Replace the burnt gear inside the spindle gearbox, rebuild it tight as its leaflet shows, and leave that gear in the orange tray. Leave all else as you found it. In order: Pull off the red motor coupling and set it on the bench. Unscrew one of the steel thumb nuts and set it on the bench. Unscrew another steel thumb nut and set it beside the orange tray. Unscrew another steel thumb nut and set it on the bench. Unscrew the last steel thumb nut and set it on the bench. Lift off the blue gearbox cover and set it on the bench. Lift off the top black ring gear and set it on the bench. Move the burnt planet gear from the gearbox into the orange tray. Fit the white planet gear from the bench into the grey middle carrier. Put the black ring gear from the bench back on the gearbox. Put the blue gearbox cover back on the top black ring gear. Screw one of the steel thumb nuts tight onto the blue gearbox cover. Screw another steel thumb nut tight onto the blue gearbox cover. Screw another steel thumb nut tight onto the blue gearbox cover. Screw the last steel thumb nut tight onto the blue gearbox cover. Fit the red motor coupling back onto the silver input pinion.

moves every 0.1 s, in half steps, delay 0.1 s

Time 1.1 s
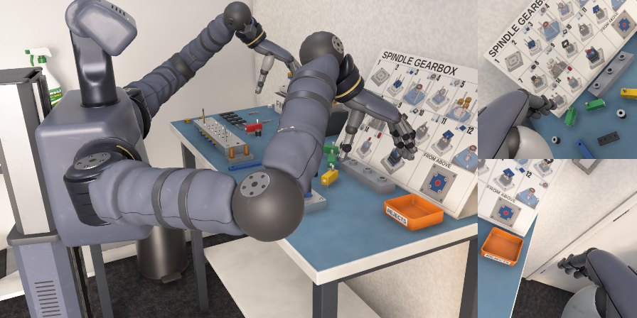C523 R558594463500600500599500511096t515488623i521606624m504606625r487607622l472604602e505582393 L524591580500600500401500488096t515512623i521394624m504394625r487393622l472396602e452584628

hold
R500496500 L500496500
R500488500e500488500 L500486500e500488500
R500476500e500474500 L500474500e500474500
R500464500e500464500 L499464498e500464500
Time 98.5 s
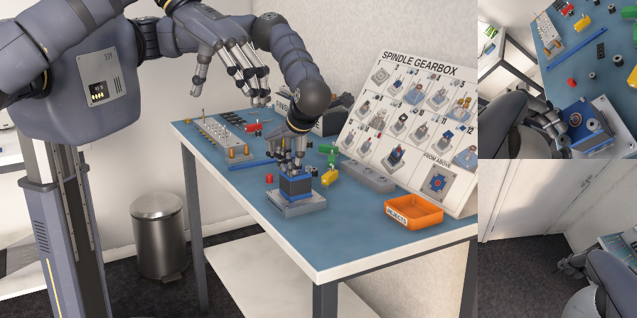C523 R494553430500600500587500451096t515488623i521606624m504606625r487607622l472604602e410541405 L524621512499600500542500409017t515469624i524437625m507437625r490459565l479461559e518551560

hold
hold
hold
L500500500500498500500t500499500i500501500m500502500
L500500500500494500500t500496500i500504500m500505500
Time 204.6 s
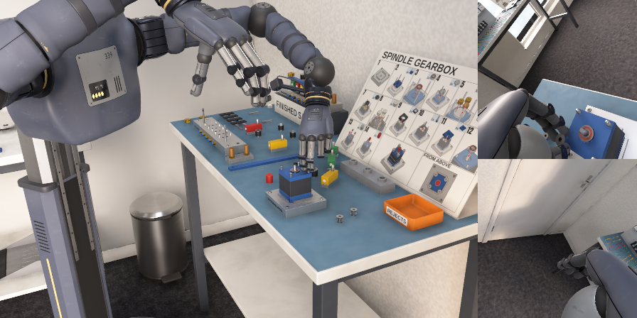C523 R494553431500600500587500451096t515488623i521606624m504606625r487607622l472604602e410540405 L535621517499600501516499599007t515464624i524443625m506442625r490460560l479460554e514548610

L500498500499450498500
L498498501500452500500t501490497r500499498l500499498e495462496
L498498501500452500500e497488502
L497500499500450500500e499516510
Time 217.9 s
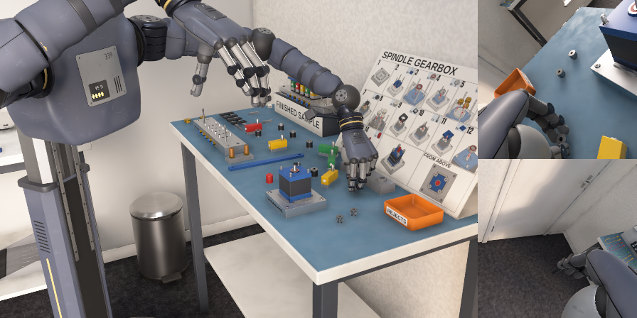C523 R494553430500600500587500451096t515488623i521606624m504606625r487607622l472604602e410540405 L565644534499600500484500599007t514464624i524442625m506443624r490457556l478458551e513566610

Lt500501500i500498500m500498500
Lt500502500i500497500m500497500
Lt500503500i500496500m500496500
Lt500507500i500493500m500493500r500501502l500501501
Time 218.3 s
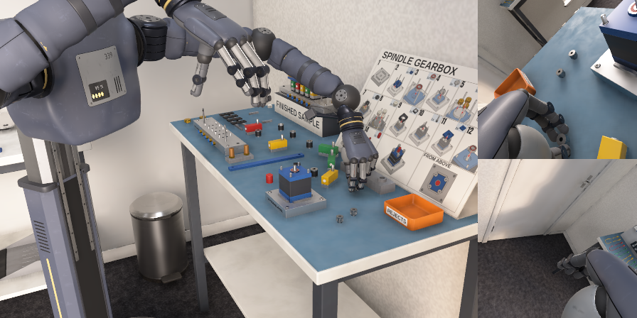C523 R494553430500600500587500451096t515488623i521606624m504606625r487607622l472604602e410540405 L565644534500600500484500599011t514466624i524439625m506441625r490457556l478458551e513566610

Lt500515500i500486500m500485501l500502504
Lt501521500i500480500m500478501r500502506l500501503
Lt501522500i500479500m500478500r500501504l501501505
hold
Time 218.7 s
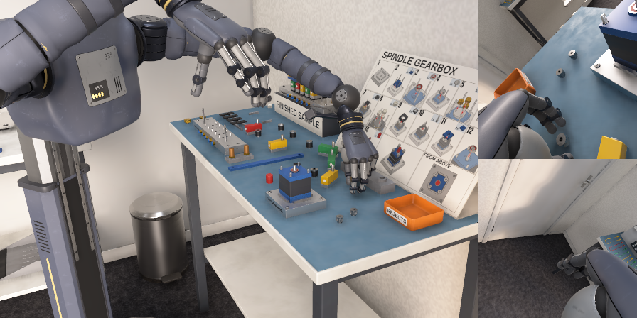C523 R494553430500600500587500451096t515488623i521606624m504606625r487607622l472604602e410540405 L565644534500600500484500599041t515481625i524424626m506425626r490459559l478460554e513566610

Lm501494500r500500502l500500503
Lr500500502l500500502
Lr500500502
Lr500500502l501500501
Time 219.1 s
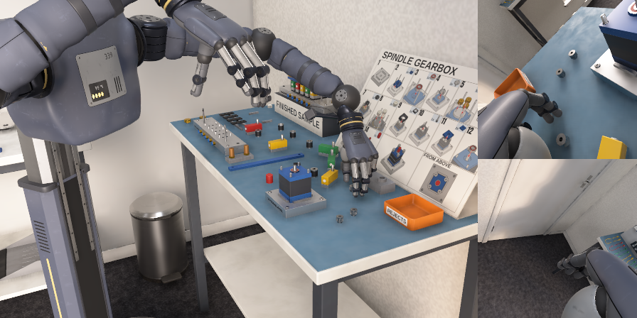C523 R494553430500600500587500451096t515488623i521606624m504606625r487607622l472604602e410540405 L565644534500600500484500599070t515496625i524411625m507411626r490459564l478460558e513566610

L500498500r500500502l501500501
L500496500
L500492500
L500482500
L500474500
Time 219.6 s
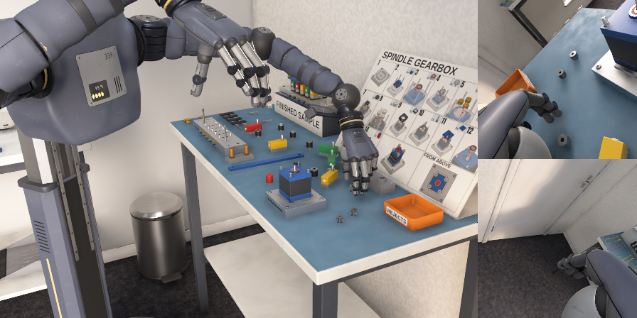C523 R494553430500600500587500451096t515488623i521606624m504606625r487607622l472604602e410540405 L565643534500600500484500599070t515496625i524411625m507411626r490459565l479461559e513566610

L500466500500498500500
L500458500500496500500
L500450500500494500500
L497444499500494500500e498468513
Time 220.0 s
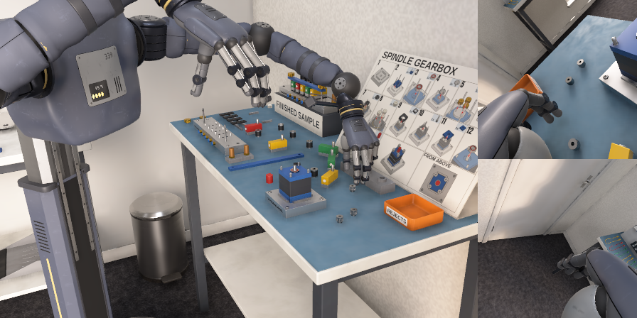C523 R494553430500600500587500451096t515488623i521606624m504606625r487607622l472604602e410540405 L565634534500600500482500598070t515496625i524411625m507411626r490459565l479460559e513563612

L495442499500494500500e496462514
L491442496500492500500e495470515
L479446492500492500500
L465456488500492500500
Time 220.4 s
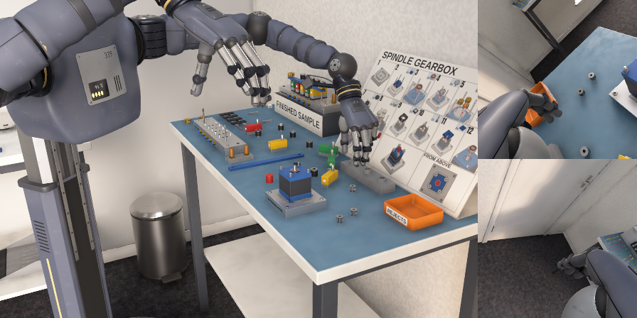C523 R494553430500600500587500451096t515488623i521606624m504606625r487607622l472604602e410540405 L564622533500600500476500597070t515496625i524411625m507411626r490459565l479460559e512556616

L453468483500492500500
L447482480500492500500
L444492479501492502500
L443498478501494502500
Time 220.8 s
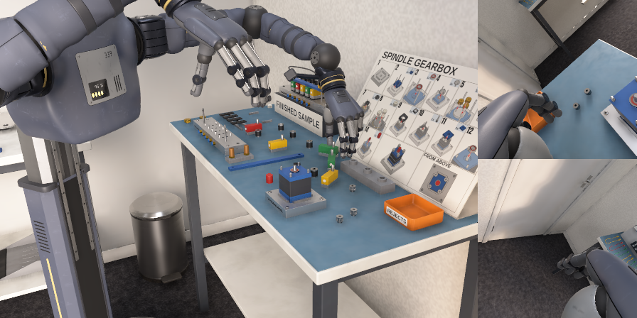C523 R494553430500600500587500451096t515488623i521606624m504606625r487607622l472604602e410540405 L553616529500600500470500596070t515496625i524411625m507411626r490459565l479460559e510552620

L443500478500494500500
L441500479500494500500e498488501
L441500479500494500500
L444500479500494500500
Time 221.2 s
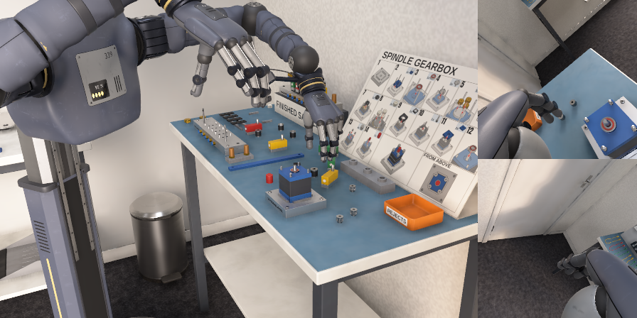C523 R494553430500600500587500451096t515488623i521606624m504606625r487607622l472604602e410540405 L540616524500600500466500594070t515496625i524411625m507411626r490459565l479460559e509550621

L448500482500494500500
L456506484500494500500
L464510486
L476518491499498503500
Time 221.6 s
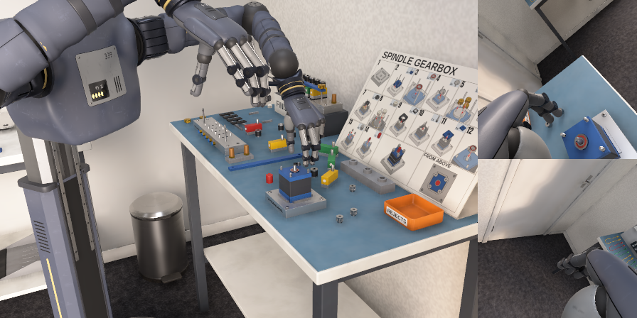C523 R494553430500600500587500451096t515488623i521606624m504606625r487607622l472604602e410540405 L530617521501600500461500592070t515496625i524411625m507411626r490459565l479460559e509549621

L489530497
L497538499500498500500
L500536500
L500528500
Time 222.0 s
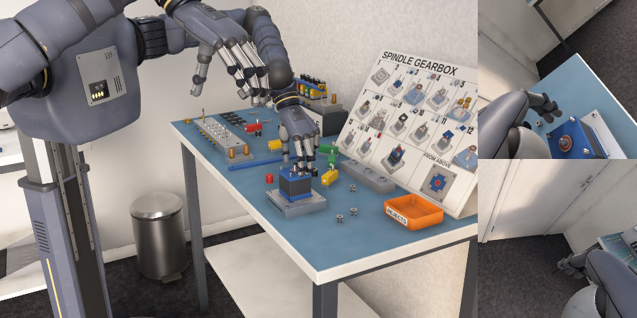C523 R494553430500600500587500451096t515488623i521606624m504606625r487607622l472604602e410540405 L527623520500600500460500592070t515496625i524411625m507411626r490459565l479460559e510552619

hold
hold
hold
L498500501t500496500i500505500m500505500
hold
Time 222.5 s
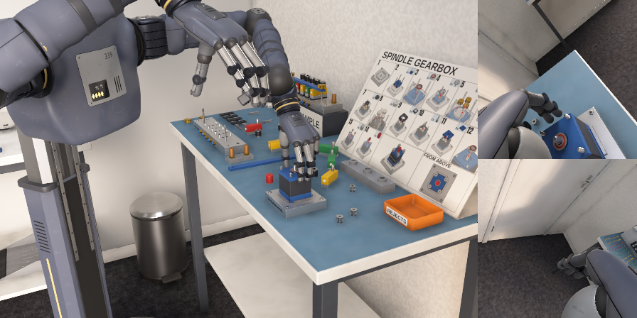C523 R494553430500600500587500451096t515488623i521606624m504606625r487607622l472604602e410540405 L527626520500600500460500592070t515496625i524411625m507411626r490459565l479460559e511553618

Lt500496500i500505500m500505500
Lt500496500i500505500m500505500
Lt500496500i500505500m500505500
Lt500496500i500505500m500505500
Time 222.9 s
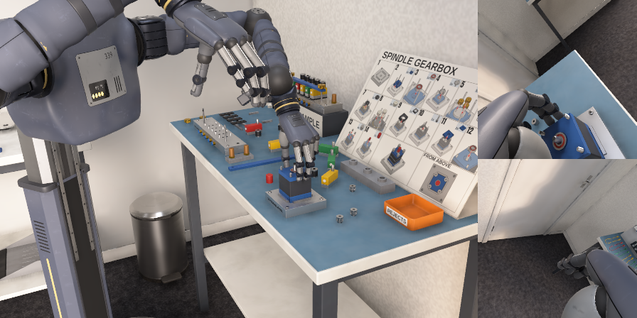C523 R494553430500600500587500451096t515488623i521606624m504606625r487607622l472604602e410540405 L527626520500600500460500592059t515491625i524417625m507417626r490459565l479460559e511554619

Lt500501500i500505500m500500499
Lt500495500i499502500m500503499
Lt500487499i499505500m500506499r500500498l500500498
Lt501481498i499508499m499509499r500500497
L500492500l501500497
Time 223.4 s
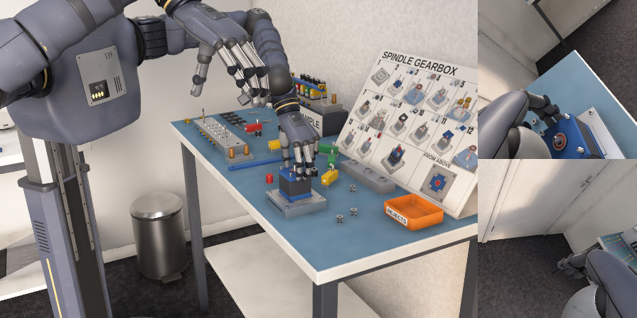C523 R494553430500600500587500451096t515488623i521606624m504606625r487607622l472604602e410540405 L527626520500600500460500592054t515489625i524420626m507420625r490459564l479460558e511554618

Re500500500 L500478500t501482498i499510499m500510498r500500497e498484501
L500466500r500500497l501499498
L500462500l500500498
L503464489r500499497l500500498
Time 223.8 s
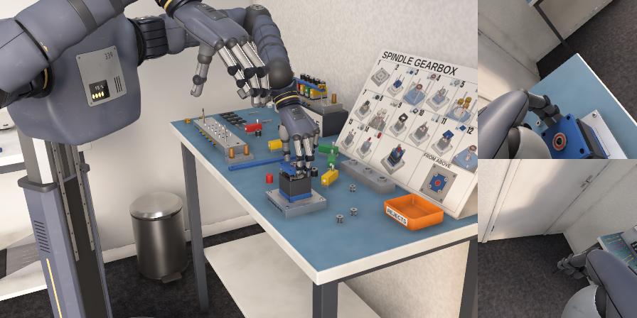C523 R494553430500600500587500451096t515488623i521606624m504606625r487607622l472604602e410540405 L527621520500600500460500592053t515488625i524421626m507420625r490459561l479460555e510551619

L510466469
L520476442r500499497l500499498
L529488418
L531498403
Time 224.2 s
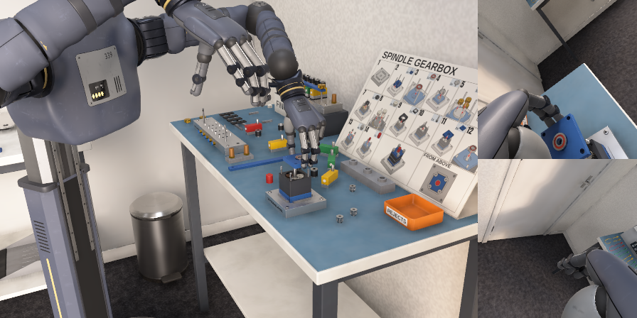C523 R494553431500600500587500451096t515488623i521606624m504606625r487607622l472604602e410540405 L531615511500600500460500592053t515489625i524421626m507420625r490458558l478459553e513549613

L532504400r500499499l500499499e529496402
L530520408e521504402
L524548426
L516574449
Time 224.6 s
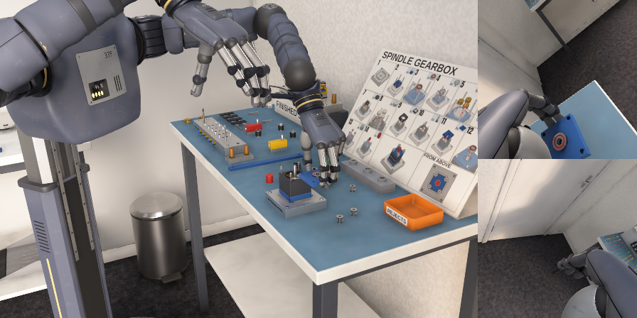C523 R494553430500600500587500451096t515488623i521606624m504606625r487607622l472604602e410540405 L537618490499600501460499592053t515489625i524421626m507420625r490458557l478458552e519548592

L509590476
L504588495
L501572502e498534485
L498550501
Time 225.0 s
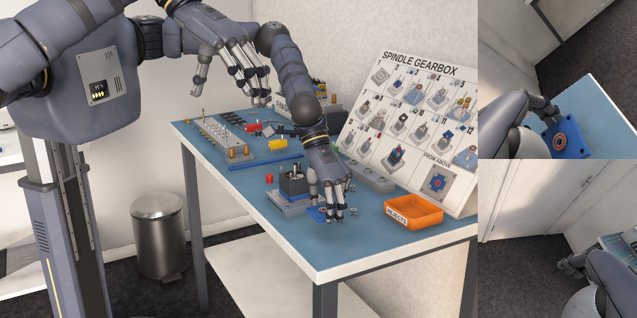C523 R494553430500600500587500451096t515488623i521606624m504606625r487607622l472604602e410540405 L539636485499600500460499592053t515489625i524421626m507420625r490458557l478458552e520559582

L498532501
L499524503
L499520503
L498516501
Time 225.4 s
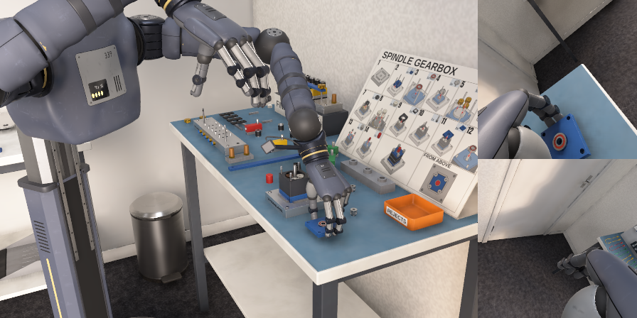C523 R494553430500600500587500451096t515488623i521606624m504606625r487607622l472604602e410540405 L539644485500600500460500592053t515489625i524421626m507420625r490458557l478458552e520563580

L500506500
hold
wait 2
Lt501485498i500507499m499507499
Lt500494500i500503500m500503500
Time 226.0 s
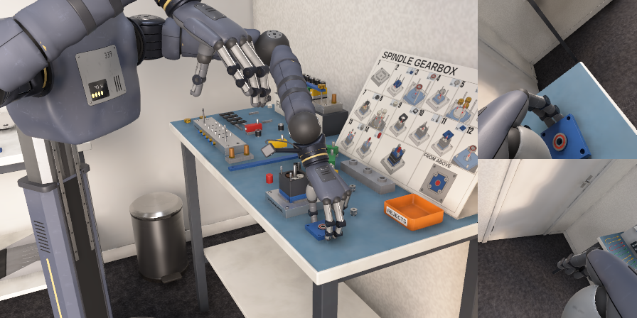C523 R494553430500600500587500451096t515488623i521606624m504606625r487607622l472604602e410540405 L539645485500600500460500592053t515489625i524421626m507421625r490458557l478458552e519564580

Lt500501500i500499500m500499500
Lt500502500i500498500m500498500
Lt500502500i500496500m500496500
Lt500503500i500495500m500495500
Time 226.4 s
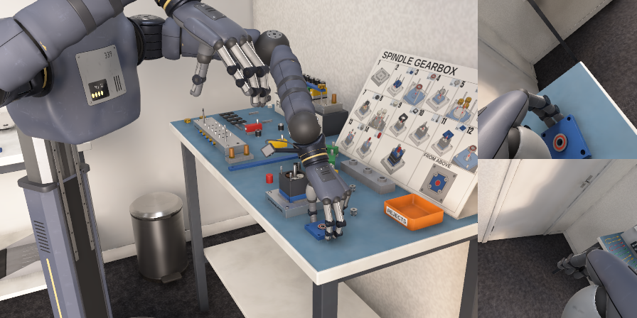C523 R494553430500600500587500451096t515488623i521606624m504606625r487607622l472604602e410540405 L539645485500600500460500592056t515492625i524420626m507420625r490458557l478458552e519564580

Lt500506500i500489500m500490500r500501504l501502502
Lt500504500i500490500m500490500l500501503
Lt500501500i500492499m500491500l501502504
Li500499500r500502504l500501505
